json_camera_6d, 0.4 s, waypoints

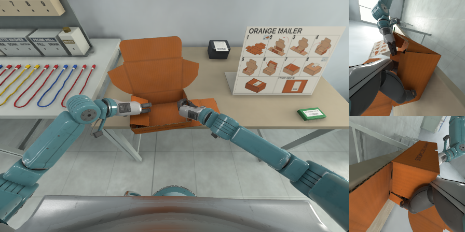R 55 -63 574, -1 -57 82, -100 1 -1, 0, tips 15 38 124, 21 50 124, 6 52 124. L -168 -28 565, -5 -5 100, -99 13 -4, 60, tips 15 -24 123, 23 -99 123, 1 -99 124. Base. Head 1 57. Camera 501, 0 -55 -84
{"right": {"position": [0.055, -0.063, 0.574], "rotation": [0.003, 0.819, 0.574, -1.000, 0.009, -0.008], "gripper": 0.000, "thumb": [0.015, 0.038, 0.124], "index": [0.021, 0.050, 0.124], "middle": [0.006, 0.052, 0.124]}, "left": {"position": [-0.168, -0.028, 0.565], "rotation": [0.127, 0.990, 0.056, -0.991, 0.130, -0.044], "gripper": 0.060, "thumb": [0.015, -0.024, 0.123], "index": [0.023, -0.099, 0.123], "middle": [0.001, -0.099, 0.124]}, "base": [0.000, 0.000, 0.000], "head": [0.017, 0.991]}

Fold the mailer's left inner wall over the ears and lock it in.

{"right": {"position": [0.057, -0.061, 0.581], "rotation": [0.001, 0.804, 0.595, -1.000, 0.006, -0.007], "gripper": 0.000, "thumb": [0.019, 0.065, 0.112], "index": [0.020, 0.035, 0.117], "middle": [0.005, 0.043, 0.120]}, "left": {"position": [-0.174, -0.024, 0.574], "rotation": [0.113, 0.993, 0.034, -0.990, 0.116, -0.078], "gripper": 0.045, "thumb": [0.018, -0.044, 0.117], "index": [0.021, -0.070, 0.124], "middle": [0.004, -0.076, 0.124]}, "base": [0.000, 0.000, 0.000], "head": [0.017, 0.991]}
